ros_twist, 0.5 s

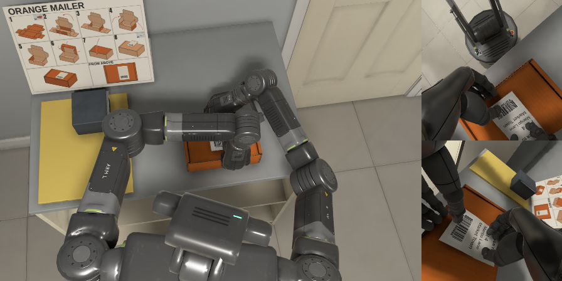R 508 -15 890, -6 0 -100, -19 98 1, 24, tips 15 27 125, 21 67 125, 4 66 125, -12 68 122, -27 70 109. L 416 -37 905, 57 19 -80, 80 7 59, 18, tips 15 -30 124, 21 -64 125, 4 -64 125, -13 -64 122, -27 -66 109. Base. Camera -80 -13 2048, 42 2 -91, 10 -100 2

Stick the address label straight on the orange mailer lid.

right_twist: {linear: {x: 0.000, y: 0.000, z: 0.000}, angular: {x: 0.00, y: 0.00, z: 0.00}}
right_gripper: {position: 0.035}
right_thumb: {thumb_x: 0.000, thumb_y: -0.002, thumb_z: 0.001}
right_index: {index_x: 0.000, index_y: 0.000, index_z: 0.000}
right_middle: {middle_x: 0.001, middle_y: 0.002, middle_z: 0.000}
right_ring: {ring_x: 0.000, ring_y: 0.000, ring_z: 0.000}
right_little: {little_x: 0.000, little_y: 0.000, little_z: 0.000}
left_twist: {linear: {x: -0.061, y: 0.085, z: 0.046}, angular: {x: -0.05, y: 0.16, z: 0.00}}
left_gripper: {position: 0.019}
left_thumb: {thumb_x: 0.000, thumb_y: 0.000, thumb_z: 0.000}
left_index: {index_x: 0.000, index_y: 0.000, index_z: 0.000}
left_middle: {middle_x: 0.000, middle_y: 0.000, middle_z: 0.000}
left_ring: {ring_x: 0.000, ring_y: 0.000, ring_z: 0.000}
left_little: {little_x: 0.000, little_y: 0.000, little_z: 0.000}
cmd_vel: {linear: {x: 0.000, y: 0.000}, angular: {z: 0.000}}
